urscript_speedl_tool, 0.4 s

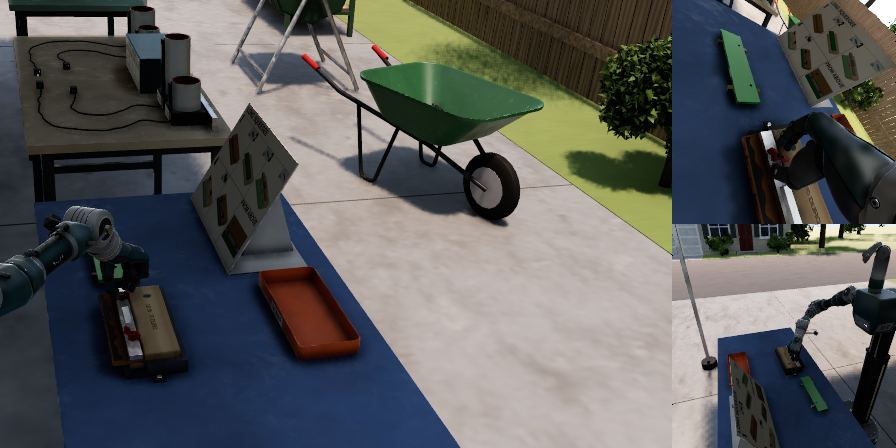R -357 931 1560, 2 100 3, 41 -4 91, 27, tips 15 26 124, 23 68 126, 6 68 125, -10 40 66, -22 39 59. Base. Camera 999, 4 43 90, 100 -8 0

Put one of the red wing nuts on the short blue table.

speedl(in_tool([0.001, -0.001, 0.015, 0.00, 0.00, 0.00]), a=5)
rq_move(214)
set_thumb([0.000, 0.016, 0.000])
set_index([0.000, -0.019, 0.000])
set_middle([0.000, -0.018, 0.000])
set_ring([0.000, 0.000, 0.000])
set_little([0.000, 0.000, 0.000])
set_base([0.000, 0.000, 0.000])
